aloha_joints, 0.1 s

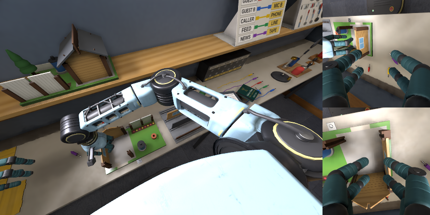R joints 83 -10 -101 80 83 -78 10, 359 148 892, 2 2 -100, 15 99 3, 25, tips 19 -20 131, 19 21 131, -19 21 131, -19 -21 131. L joints 103 103 -104 114 116 -84 -80, 345 366 1002, 0 -50 -87, 0 87 -50, 49, tips 19 33 131, 19 -33 131, -19 -33 131, -19 33 131. Torso joints 722. Base. Head -26 54. Camera 118 -28 1412, 52 -26 -81, -44 -90 0
[1.803, 1.789, -1.820, 1.996, 2.028, -1.466, -1.389, 0.44, 0.019, 0.033, 0.131, 0.019, -0.033, 0.131, -0.019, -0.033, 0.131, -0.019, 0.033, 0.131, 1.447, -0.181, -1.762, 1.395, 1.454, -1.359, 0.180, 0.22, 0.019, -0.020, 0.131, 0.019, 0.021, 0.131, -0.019, 0.021, 0.131, -0.019, -0.021, 0.131, 0.722, 0.000, 0.000, 0.000, -0.456, 0.949]

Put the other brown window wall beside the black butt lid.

[1.803, 1.789, -1.820, 1.996, 2.027, -1.466, -1.388, 0.45, 0.018, 0.033, 0.131, 0.019, -0.033, 0.131, -0.019, -0.033, 0.131, -0.019, 0.033, 0.131, 1.476, 0.011, -1.765, 1.595, 1.453, -1.361, 0.377, 0.23, 0.019, -0.021, 0.130, 0.019, 0.021, 0.132, -0.019, 0.021, 0.131, -0.019, -0.021, 0.131, 0.722, 0.000, 0.000, 0.000, -0.455, 0.948]
